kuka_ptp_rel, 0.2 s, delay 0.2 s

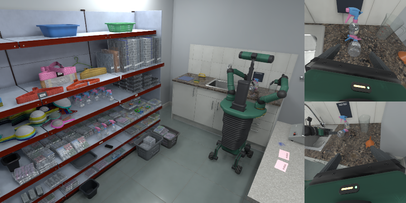R joints 129 58 140 122 -22 53 165, 391 -245 1180, 71 39 -59, 47 -88 0, 110. L joints 56 30 73 109 109 -17 47, 647 138 1036, 77 -20 -61, -26 -97 0, 110. Torso joints 536. Base. Camera -2495 -714 2021, 65 64 -42, 70 -72 0

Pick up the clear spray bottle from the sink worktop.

R: PTP_REL {A1 0.06, A2 -0.01, A3 0.12, A4 0.04, A5 0.02, A6 0.00, A7 0.06}
R: GRIP(109.9)
L: PTP_REL {A1 -8.47, A2 1.46, A3 -8.53, A4 -2.11, A5 -7.02, A6 0.62, A7 8.50}
